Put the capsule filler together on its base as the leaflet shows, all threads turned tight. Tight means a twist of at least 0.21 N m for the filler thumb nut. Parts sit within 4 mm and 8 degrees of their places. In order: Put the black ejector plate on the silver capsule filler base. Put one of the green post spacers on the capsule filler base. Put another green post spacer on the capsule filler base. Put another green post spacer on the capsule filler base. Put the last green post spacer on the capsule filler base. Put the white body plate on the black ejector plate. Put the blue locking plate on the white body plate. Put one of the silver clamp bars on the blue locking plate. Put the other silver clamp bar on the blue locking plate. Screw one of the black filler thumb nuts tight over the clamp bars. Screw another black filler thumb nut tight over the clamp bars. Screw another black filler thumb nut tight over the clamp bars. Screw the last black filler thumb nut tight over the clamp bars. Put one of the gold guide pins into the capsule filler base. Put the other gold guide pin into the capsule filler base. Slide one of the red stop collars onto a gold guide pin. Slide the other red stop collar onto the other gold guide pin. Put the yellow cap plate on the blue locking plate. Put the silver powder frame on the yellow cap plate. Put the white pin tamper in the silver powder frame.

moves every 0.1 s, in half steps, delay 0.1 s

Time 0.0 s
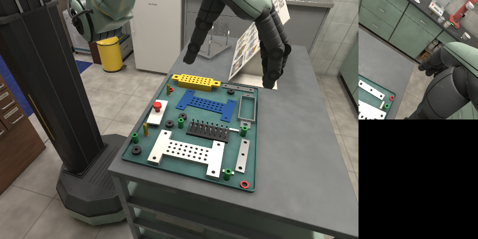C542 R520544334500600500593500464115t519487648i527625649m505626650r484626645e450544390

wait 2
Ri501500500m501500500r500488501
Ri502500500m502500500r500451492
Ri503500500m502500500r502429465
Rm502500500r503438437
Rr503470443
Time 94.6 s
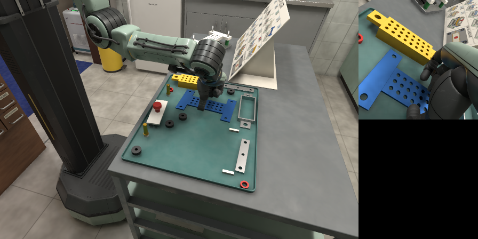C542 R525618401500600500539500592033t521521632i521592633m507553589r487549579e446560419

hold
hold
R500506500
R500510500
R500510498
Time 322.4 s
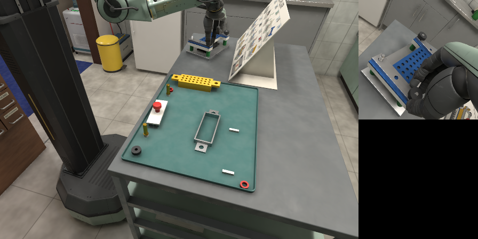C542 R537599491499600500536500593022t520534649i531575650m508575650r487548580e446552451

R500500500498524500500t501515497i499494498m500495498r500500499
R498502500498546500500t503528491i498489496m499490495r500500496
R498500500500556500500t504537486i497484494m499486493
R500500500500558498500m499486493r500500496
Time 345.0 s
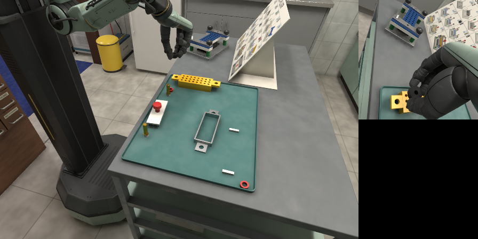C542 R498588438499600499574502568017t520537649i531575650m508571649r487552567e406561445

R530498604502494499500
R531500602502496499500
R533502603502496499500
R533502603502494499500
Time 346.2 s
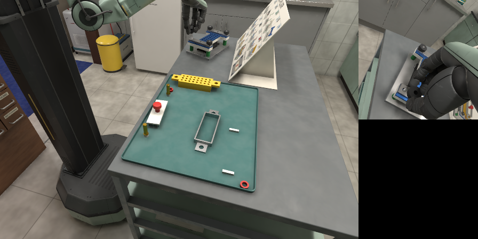C542 R517590502499600499566502575017t521537649i531575650m507572649r487552567e423559451

R506516518
hold
hold
Rt500511497i498491497m501498499
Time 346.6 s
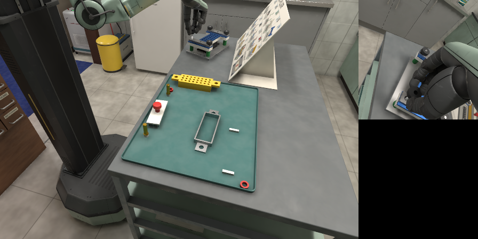C542 R518593505500600499566501575017t521537649i531575650m507572649r487552567e424559452

hold
R502502500
R502504499501498502500
R502504499
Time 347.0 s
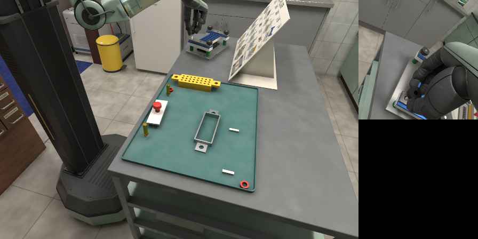C542 R518593505499600500566501576018t519537649i531575650m508572650r487552567e424559452

R502506499501500502500
R500508500
R500508500
R500508500
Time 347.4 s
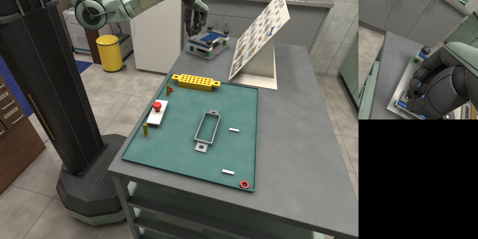C542 R519595505498600501565501576018t519537649i531575650m508572650r487552567e425559452

R500508500
R500506500
R500506500t503511497
R500508500
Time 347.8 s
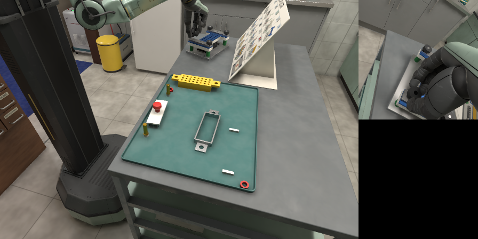C542 R519596505498600501565501576018t519537649i531575650m508572650r487552567e425559452

R500508500
R500506500
hold
hold
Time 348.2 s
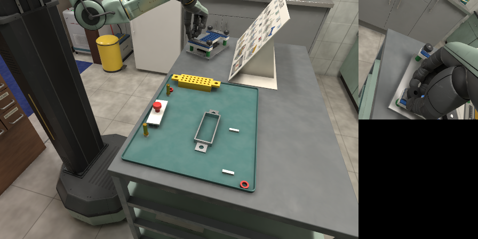C542 R519598505498600501565501576018t520536649i531575650m508572649r487552567e424559452

R500500500
hold
R500500502t501506499i499496499m500499500
R497500503499500496500t500499500i500499500m500499500
Ri500501500m500501500
R497500503
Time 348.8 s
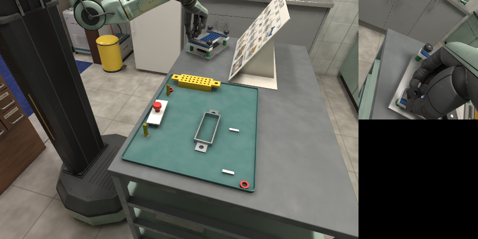C542 R519598505499600500565500576019t520535649i531575650m508572649r487552567e423559452

R509498498500500498500t501500500i500502500m500502500
R531496491505500495500t500499500m500502500
R519496505506500493500t500496499i500505500m500506500r500500501
R475498537503500497500t498498499m500507500r500498505
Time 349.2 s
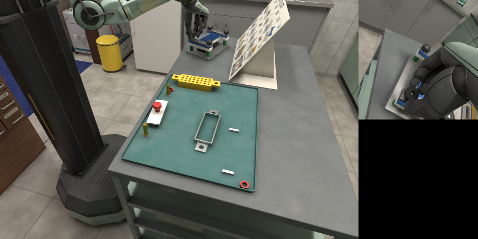C542 R521597504502600502565498576025t521531650i531577650m508573649r487552567e424559452

R445500538t500499499r500498506
R449500508t504505499r500499506
R487500470t502504499r500499506
R538500443r500499506
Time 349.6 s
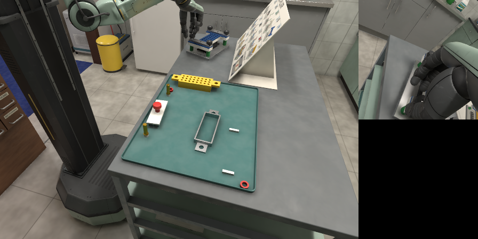C542 R514597509503600503565496576033t519529649i531581650m508580649r487550573e418560451

R560502455t500502500m500498500r500498505
R551502492
R509502531i499497499
R459498558
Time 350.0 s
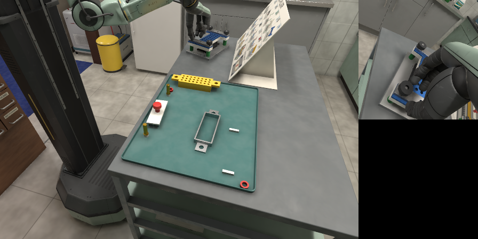C542 R523598502503600503565496576031t520532648i531582650m508581650r487548579e424559451

R438498545
R449500508
R491500469
R540502444
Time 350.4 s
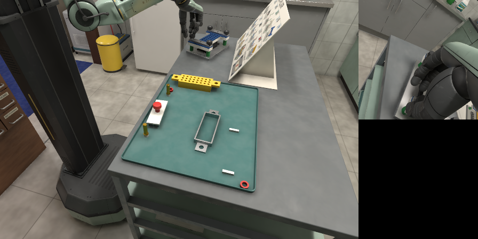C542 R514597509503600503565496576030t519531649i531580650m508581650r487548579e418560451

R560502455
R549500491
R509500529
R460500556
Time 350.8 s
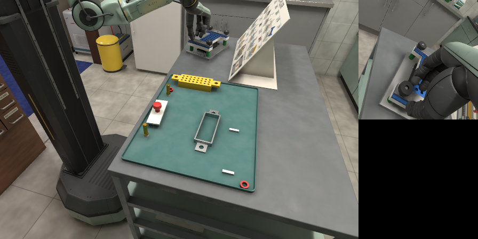C542 R523598502503600503565496576030t519532649i531581650m508581650r487548579e424559451

R438500545
R449498508t506505500
R491500469
R540502444
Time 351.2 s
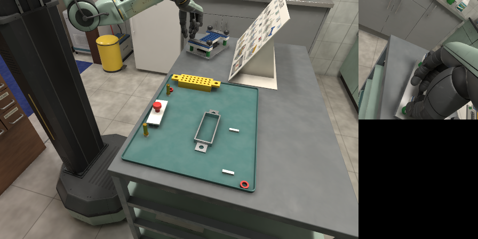C542 R514597509503600503565496576031t519531649i531580650m508581650r487548579e418560451

R560502455
R549502493
R509500529t499500500
R460498556
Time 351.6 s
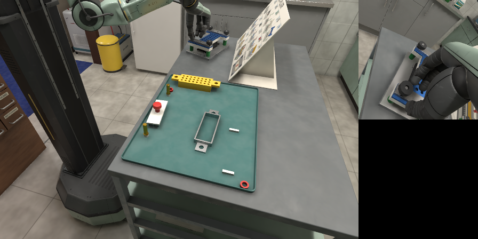C542 R523598502503600503565496576030t520532649i531581650m508581650r487548579e424559451

R440498543
R449498508t506505500
R491500471
R540502444
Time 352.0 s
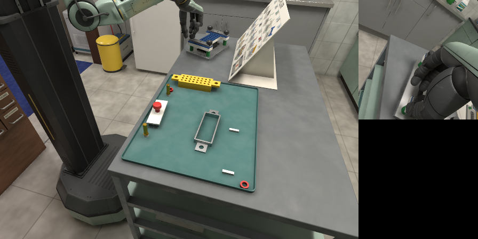C542 R514597509503600503565496576031t519531649i531580650m508581650r487548579e418560451

R560502455
R549502491
R509500529
R460498556
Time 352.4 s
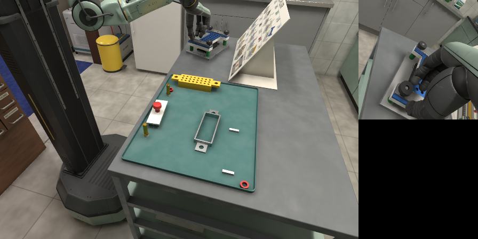C542 R523598502503600503565496576030t520532649i531581650m508581650r487548579e424559451

R440498545
R449500508
R491500469
R540502444
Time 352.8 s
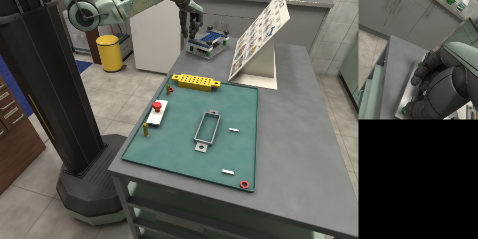C542 R514598509503600503565496576031t519531649i531580650m508581650r487548579e418560451

R560502455
R549500491
R509500529
R460498556
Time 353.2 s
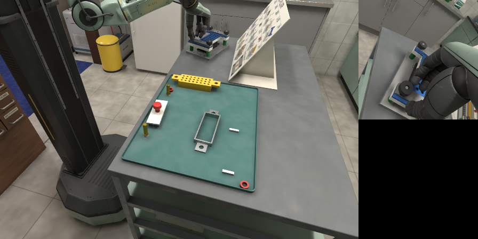C542 R523598502503600503565496576030t520531649i531581650m508581650r487548579e424559451

R440498545
R449500508
R491502469
R540502444
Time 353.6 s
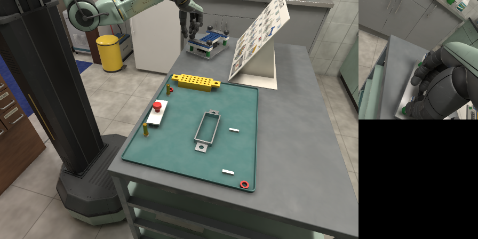C542 R514598509503600503565496576031t519531649i531580650m508581650r487548579e418560451

R562500455
R551500492
R509500529
R460498556
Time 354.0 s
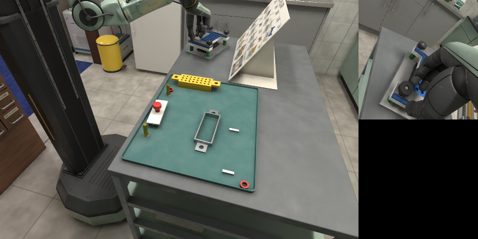C542 R523598502503600503565496576030t520531649i531581650m508581650r487548579e424559451

R438498543
R449500508
R491502471
R540502444
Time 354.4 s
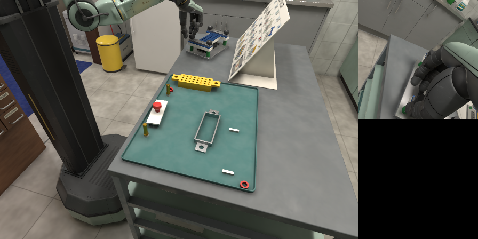C542 R514598509503600503565496576031t519531649i531580650m508581650r487548579e418560451

R560502455
R549500491
R509498529
R460498556
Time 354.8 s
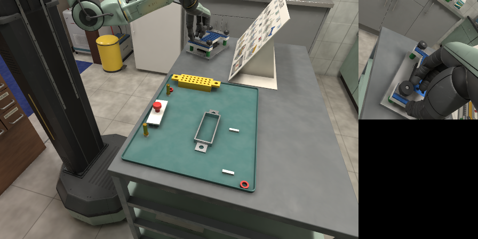C542 R523598502503600503565496576030t520531649i531581650m508581650r487548579e424559451

R440500545
R449500508
R489500469
R540502444
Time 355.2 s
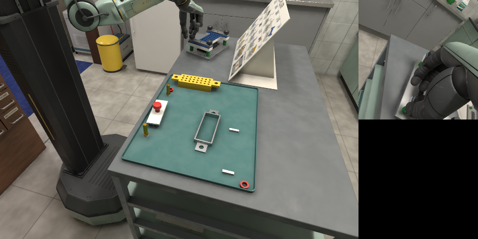C542 R514598509503600503565496576031t519531649i531580650m508581650r487548579e418560451

R549504458499500504500
R516504504495500505500
R491504527493500504500
R489500520
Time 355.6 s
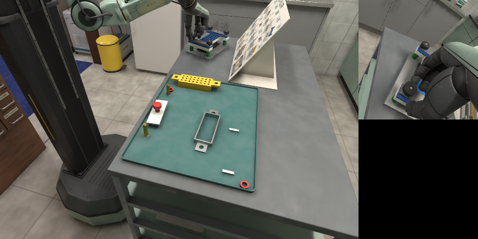C542 R520599503501600502565498576031t520531649i531582650m508581650r487548579e422559451

hold
hold
hold
hold
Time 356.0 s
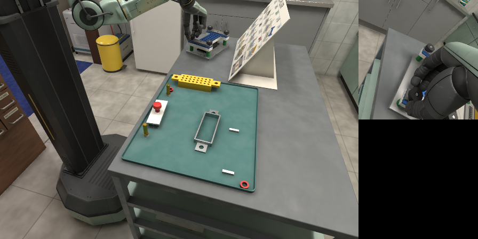C542 R518599506500600500565500576030t520532649i531580650m508581650r487548579e423559452

R520496493505500497500
R533494492507502496500
R498496518
R453500542
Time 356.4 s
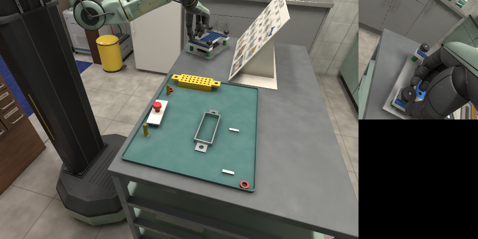C542 R522598505502600503566497575031t520531649i531580650m508581650r487548579e425559452

R442500525t503503499
R463500491t504506499
R512500458t501501500
R555502443
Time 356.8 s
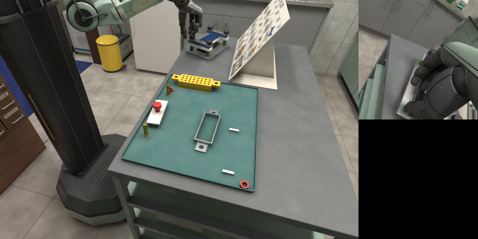C542 R513598508503600503566496575030t519532648i531580650m508581650r487548579e417560450

R561504469
R536502511500500500500i499497500
R485498546
R441498556
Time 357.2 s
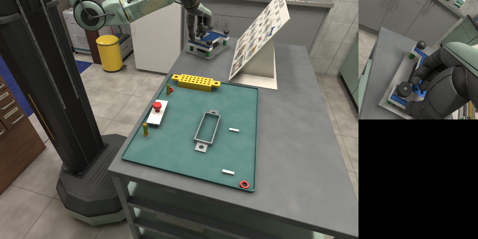C542 R524598503502600504566496575030t520531649i531581650m508581650r487548579e425559451

R438498526
R466500488t504506499
R517502455t501502500
R557502444
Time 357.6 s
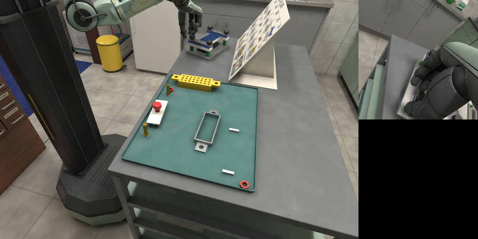C542 R513598508503600503566495575030t520531649i531580650m508581650r487548579e417560450

R558502473
R534500512
R483498545
R444500554
